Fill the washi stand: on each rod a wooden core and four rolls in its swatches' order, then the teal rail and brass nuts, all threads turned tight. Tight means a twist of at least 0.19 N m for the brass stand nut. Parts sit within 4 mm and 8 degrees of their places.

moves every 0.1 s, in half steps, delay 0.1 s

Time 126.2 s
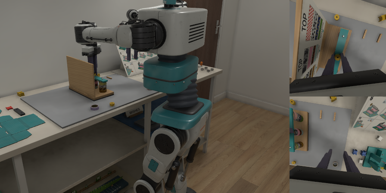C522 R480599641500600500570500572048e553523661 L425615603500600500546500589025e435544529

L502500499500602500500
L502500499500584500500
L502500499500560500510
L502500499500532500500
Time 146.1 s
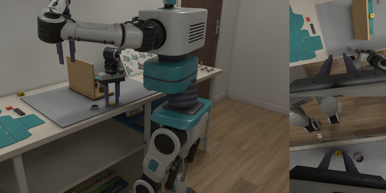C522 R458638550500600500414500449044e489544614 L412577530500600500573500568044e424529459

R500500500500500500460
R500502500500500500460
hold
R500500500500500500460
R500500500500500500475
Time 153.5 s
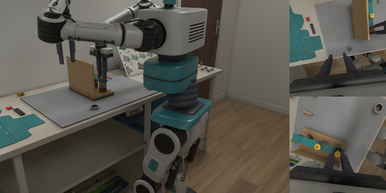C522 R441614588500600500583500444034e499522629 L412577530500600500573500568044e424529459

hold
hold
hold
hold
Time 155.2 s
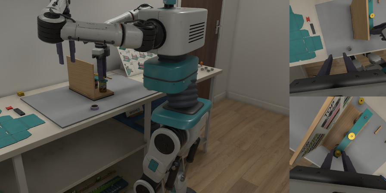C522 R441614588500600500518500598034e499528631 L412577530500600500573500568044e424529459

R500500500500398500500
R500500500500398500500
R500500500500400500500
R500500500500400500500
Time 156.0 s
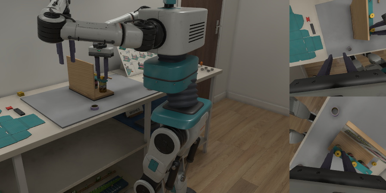C522 R441614588500600500402500519034e499531632 L412577530500600500573500568044e424529459

R500500500500400500500
R500500500500398500500
R500500500500398500500
R500500500500400500500
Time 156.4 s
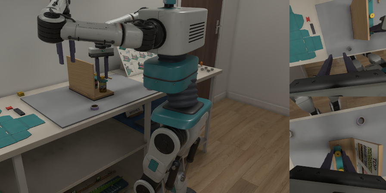C522 R441614588500600500417500445034e500533633 L412577530500600500573500568044e424529459

R500500500500400500500
R500500500500398500500
R500500500500398500500
R500500500501406502500e500498500
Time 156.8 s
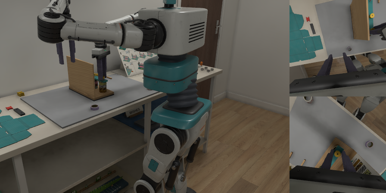C522 R441614588500600500480500402034e500535633 L412577530500600500573500568044e424529459

R500500500501442502500
hold
hold
R500500500500500500466
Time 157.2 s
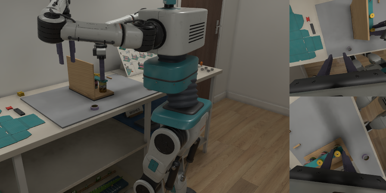C522 R441614588500600500515500401034e500535633 L412577530500600500573500568044e424529459

hold
hold
hold
R501500497500508500500
R499500498499544498500
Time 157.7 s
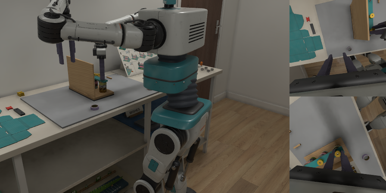C522 R441614588499600500515500401023e500535633 L412577530500600500573500568044e424529459

R499500498499582498500
R499500498500598500500
R500500500500600500500
R500500500500600500500
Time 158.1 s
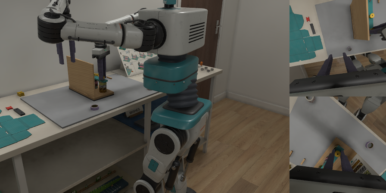C522 R441614588500600500464500407023e500534633 L412577530500600500573500568044e424529459

R500500500500602500500e499492498
R500500500500602500500
R500500500500602500500
R500500500500602500500
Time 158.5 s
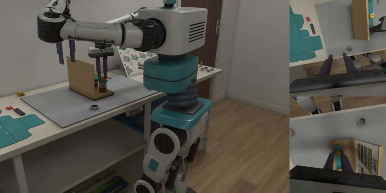C522 R441614588500600500409500459023e499533633 L412577530500600500573500568044e424529459

R501500502500602500500
R503500501500600500500e503488501
R503500501500600500500
R503500501500602500500
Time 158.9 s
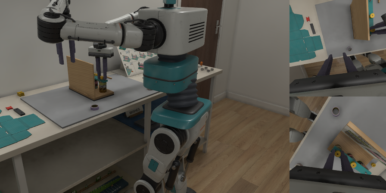C522 R441614588500600500406500535023e499532632 L411577530500600500573500569044e424529459

R503500501500602500500
R503500501500602500500
R504500499500602500500
R504500499499600498500
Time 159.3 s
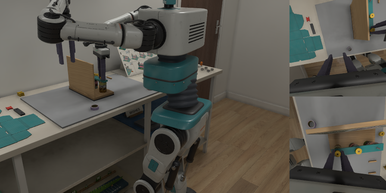C522 R440614588500600500458500591023e499530632 L411577530500600500573500568044e424529459

R504500499499600498500e501484497
R504500499499602498500
R503500498499602498500
R503500498500602500500
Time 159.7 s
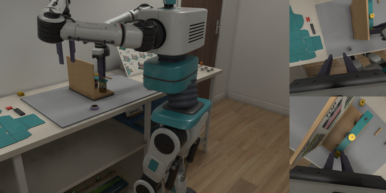C522 R440614588500600500534500594023e499528631 L411577530500600500573500568044e424529459

R503500498500600500500
R503500498499600498500
R503500498499602498500
R502500496499602498500
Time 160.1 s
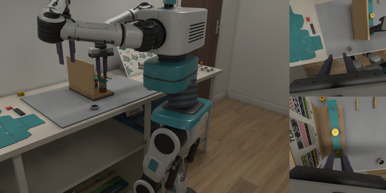C522 R441615588500600500590500543023e499526631 L412577530500600500573500568044e424529459

R502500496498600501500
R502500496498600501500
R502500496499594498511e499482491
R502500496499558498500
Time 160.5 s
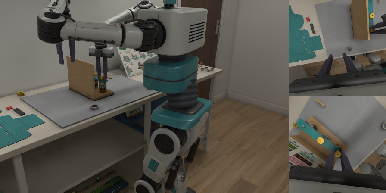C522 R441615588500600500595500467023e499523630 L412577530500600500573500568044e424529459

hold
hold
R498500501
hold
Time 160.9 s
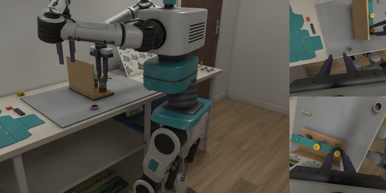C522 R441615588500600500583500445034e499522629 L412577530500600500573500568044e424529459

hold
hold
hold
R500500500500458500500
R500500500500414500500
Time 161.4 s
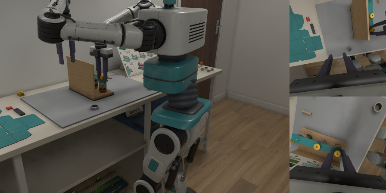C522 R441615588500600500590500456034e499522629 L412577530500600500573500568044e424529459

R500500500500400500500
R500502500500400500500
R500500500501398502500
R501500502500398500500
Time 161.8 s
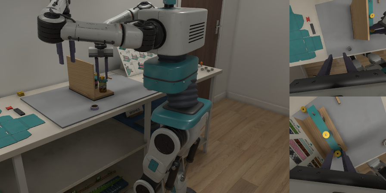C522 R441615588500600500598500522034e499525630 L412577530500600500573500568044e424529459

R500500500500400500500
R500500500500400500500
R500500500500398500500
R500500500500398500500
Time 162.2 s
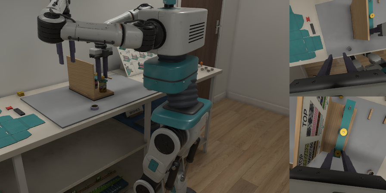C522 R441615588500600500554500584034e499528631 L412577530500600500573500568044e424529459

R500500500500400500500
R500500500500400500500
R500502500500398500500e501502502
R500500500500398500500
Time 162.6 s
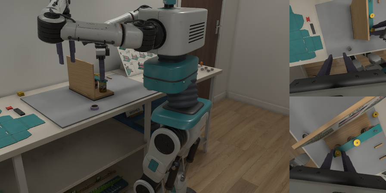C522 R441615588500600500479500598034e499530632 L412577530500600500573500568044e424529459

R500500500500398500500
R500500500500400500500
R500500500500400500500
R500500500500398500500
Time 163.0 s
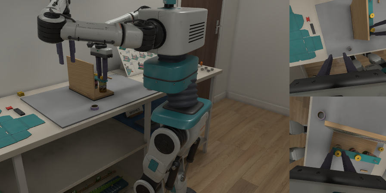C522 R441615588500600500417500555034e499531632 L412577530500600500573500568044e424529459

R500500500500398500500
R500500500500400500500
R500500500500400500500
R500500500500398500500
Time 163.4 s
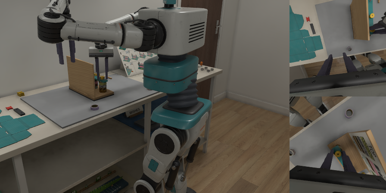C522 R441615588500600500402500481034e500533633 L412577530500600500573500568044e424529459

R500500500500398500500
R500500500500400500500
R500500500500400500500e499496498
R500500500500398500500
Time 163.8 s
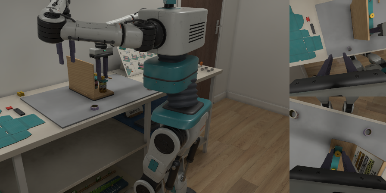C522 R441615588500600500452500412034e500534633 L412577530500600500573500568044e424529459

R500500500500398500500
R500500500500406500500
R500500500501442502500
hold
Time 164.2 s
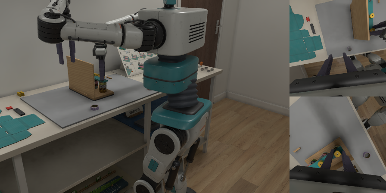C522 R441615588500600499512499401034e500535633 L412577530500600500573500568044e424529459

hold
R498500501502500499466
hold
hold
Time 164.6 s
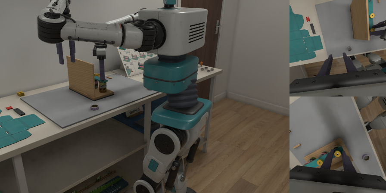C522 R441615588500600500515500401034e500535633 L412577530500600500573500568044e424529459

hold
hold
hold
R502500499498508501500
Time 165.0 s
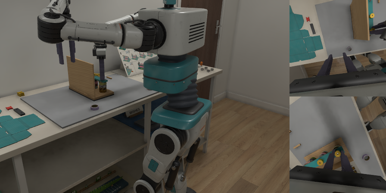C522 R441615588500600500515500401023e500535633 L412577530500600500573500568044e424529459

R502500499498544501500
R502500499499582498500
R502500499499598498500
R502500499500600500500
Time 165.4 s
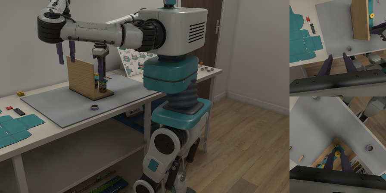C522 R441615588500600500473500404023e500535633 L412577530500600500573500568044e424529459

R502500499500600500500
R502500499500602500500
R502500499498602501500e499488498
R502500499498602501500
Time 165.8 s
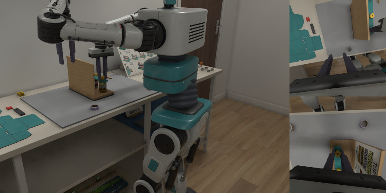C522 R441615588500600501413500450023e500534633 L411577530500600500573500568044e424529459

R502500499500602500500
R502500499500600500500
R502500499498600501500
R502500499498602501500
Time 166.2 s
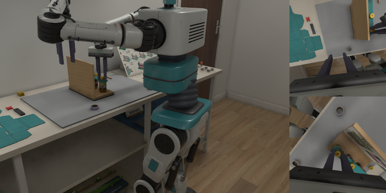C522 R441615588500600501403500525023e499532632 L411577530500600500573500568044e424529459

R502500499500602500500
R502500499499602498500
R502500499499602498500e502488499
R502500499500600500500
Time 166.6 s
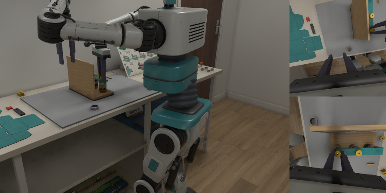C522 R441615588500600500450500586023e499531632 L412577530500600500573500568044e424529459

R502500499500600500500
R503500498500602500500
R503500498500602500500
R503500498500602500500
